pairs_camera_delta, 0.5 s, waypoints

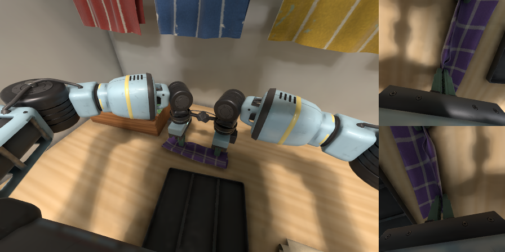R 107 96 509, -2 73 68, 32 -64 70, 6. L -31 65 544, 0 75 67, -33 63 -71, 3. Base. Head 12 45. Camera 445, 0 -71 -71

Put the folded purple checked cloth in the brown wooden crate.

R: position x=-1 y=-16 z=-24 rotation rx=-0.7 ry=+0.5 rz=+0.5 grip=-2 | L: position x=-3 y=-20 z=-26 rotation rx=+0.0 ry=-0.3 rz=-0.1 grip=-1 | base forward=+0 left=+0 turn_left=+0.0 | head pan=-0.1 tilt=+0.1
